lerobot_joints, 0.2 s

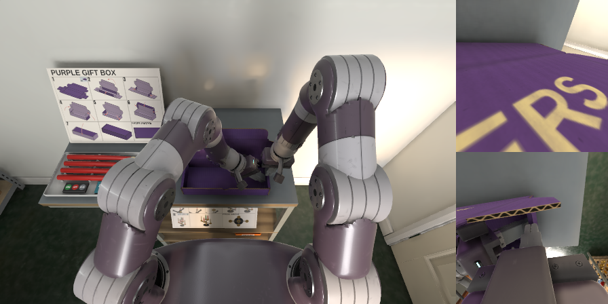R joints -3 40 2 122 35 12 -32, 419 -146 71, 8 13 -99, 1 -99 -13, 0. L joints -24 47 32 84 95 40 -65, 416 -125 25, -1 -70 -72, -1 -72 70, 0. Torso joints 705. Base. Head 0 55. Camera 13 0 771, 57 0 -82, 0 -100 0
{"right_j1.pos": -2.5, "right_j2.pos": 40.1, "right_j3.pos": 2.3, "right_j4.pos": 122.3, "right_j5.pos": 35.2, "right_j6.pos": 12.3, "right_j7.pos": -32.3, "right_grip.pos": 0, "left_j1.pos": -23.9, "left_j2.pos": 46.6, "left_j3.pos": 32.2, "left_j4.pos": 84.1, "left_j5.pos": 94.7, "left_j6.pos": 40.0, "left_j7.pos": -65.4, "left_grip.pos": 0, "t1.pos": 705.4, "forward.pos": 0.0, "left.pos": 0.0, "turn_left.pos": 0.0, "pan.pos": 0.0, "tilt.pos": 55.0}

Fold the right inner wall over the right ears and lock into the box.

{"right_j1.pos": -7.5, "right_j2.pos": 44.4, "right_j3.pos": -3.7, "right_j4.pos": 124.9, "right_j5.pos": 4.3, "right_j6.pos": 10.1, "right_j7.pos": 3.3, "right_grip.pos": 5, "left_j1.pos": -24.0, "left_j2.pos": 46.7, "left_j3.pos": 32.1, "left_j4.pos": 83.9, "left_j5.pos": 95.0, "left_j6.pos": 40.2, "left_j7.pos": -65.5, "left_grip.pos": 0, "t1.pos": 704.6, "forward.pos": 0.0, "left.pos": -0.1, "turn_left.pos": 0.0, "pan.pos": 0.1, "tilt.pos": 55.1}
